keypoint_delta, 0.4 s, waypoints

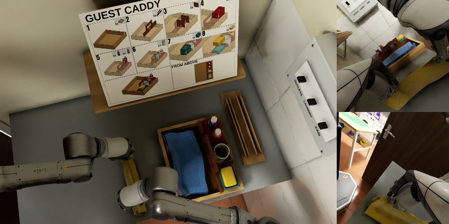R -113 1119 69, -3 100 -1, -97 -3 -25, 0, tips 18 46 133, 25 60 136, 7 59 135, -11 54 131. L -155 1118 229, 2 100 0, -97 2 -25, 0, tips 18 -46 132, 25 -61 135, 7 -62 135, -11 -56 131. Base. Camera 2083, 1 94 34, 100 -1 0

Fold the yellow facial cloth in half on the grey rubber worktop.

R470524492500499499500499500t503525488i497484493m500492496r500501500 L471524490499501505499501504t502478489i497516493m499509496r500499500 B499500499
